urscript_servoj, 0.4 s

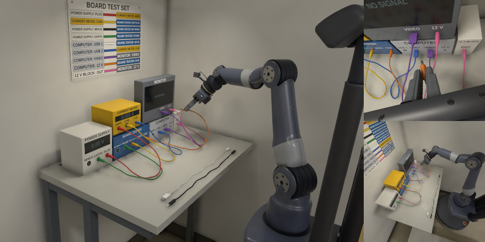R joints 30 28 68 35 59 -60, 611 -192 170, 62 21 -75, 31 -95 -1, 9. Torso joints 275. Base. Camera -85 1008 569, 49 -81 -32, -85 -53 6
servoj([0.5251, 0.4891, 1.1901, 0.6117, 1.0327, -1.0462])
rq_move(233)
set_torso([0.275])
set_base([0.000, 0.000, 0.0000])

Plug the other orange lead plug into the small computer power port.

servoj([0.5244, 0.6014, 1.2319, 0.5584, 0.7661, -0.8957])
rq_move(255)
